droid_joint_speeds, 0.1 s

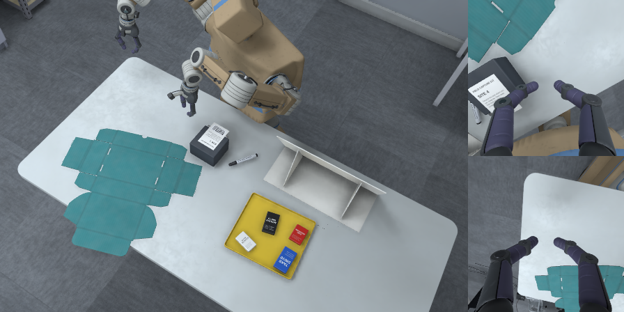R joints 158 30 -135 104 -74 42 26, 398 -317 208, 9 -7 -99, -55 83 -10, 25, tips 0 -21 146, 0 20 146. L joints 137 5 -99 108 -65 31 -74, 331 36 149, 7 -11 -99, -6 -99 11, 25, tips 0 21 146, 0 -20 146. Torso joints 313. Base. Camera 850 1020 1602, -33 -41 -85, -83 55 5

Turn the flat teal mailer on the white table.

[-0.24, -0.18, 0.14, -0.06, 0.28, -0.33, -0.87, 0.80, 0.000, 0.000, 0.000, 0.000, 0.000, 0.000, -0.23, 0.58, -0.02, 0.21, -0.04, -0.42, -0.52, 0.80, 0.000, 0.000, 0.000, 0.000, 0.000, 0.000, -0.001, 0.000, 0.000, 0.00]
